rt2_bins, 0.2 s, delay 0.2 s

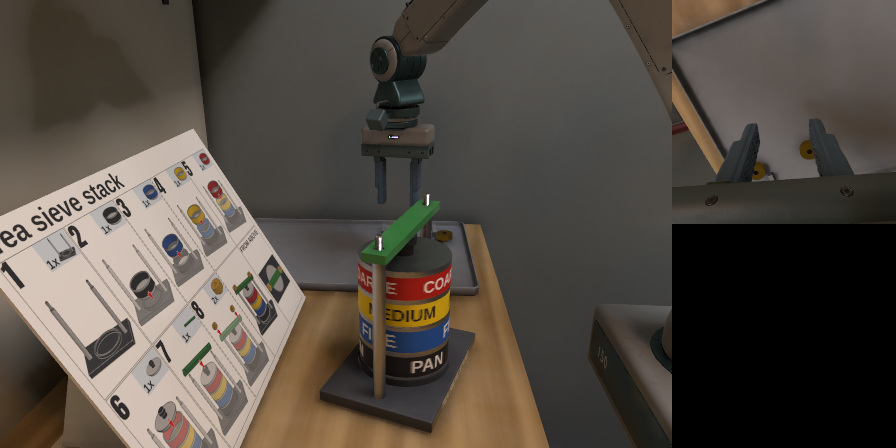R 433 -337 122, -1 0 -100, 97 -24 -1, 44. Base. Camera 406 553 397, 14 -93 -34, -99 -14 -3

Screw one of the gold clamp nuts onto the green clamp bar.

0 130 104 116 128 128 128 152 128 128 128
